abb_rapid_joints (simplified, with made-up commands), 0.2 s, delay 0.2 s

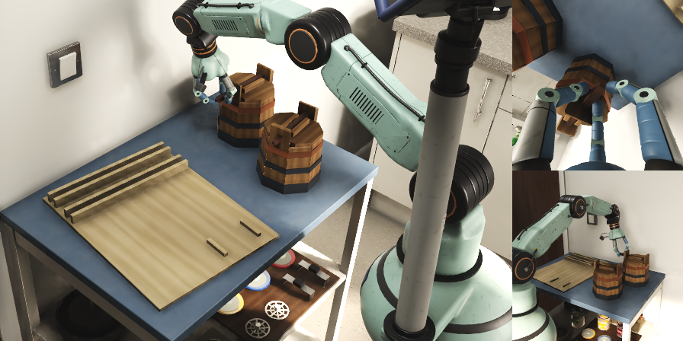R joints 2 52 51 -19 76 6, 640 -107 155, -8 -32 -94, 100 -5 -7, 28, tips 0 -23 147, 20 11 147, -18 10 146. Torso joints 303. Base. Camera -324 1044 1079, 47 -64 -61, -77 -63 7
MoveAbsJ [2.2,52.3,50.8,-19.5,76.2,5.6], v10, fine, tool0;
g_MoveTo 28.2;
Set_thumb [0.0,-22.8,146.8];
Set_index [20.1,11.1,146.7];
Set_middle [-17.8,10.4,146.1];
Set_torso [303.5];
Set_base [0.0,0.0,0.0];

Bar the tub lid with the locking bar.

MoveAbsJ [1.5,52.4,50.6,-19.5,76.5,6.3], v40, fine, tool0;
g_MoveTo 30.3;
Set_thumb [0.0,-22.0,147.1];
Set_index [19.7,10.7,146.8];
Set_middle [-22.0,12.5,147.2];
Set_base [0.0,-0.1,0.0];
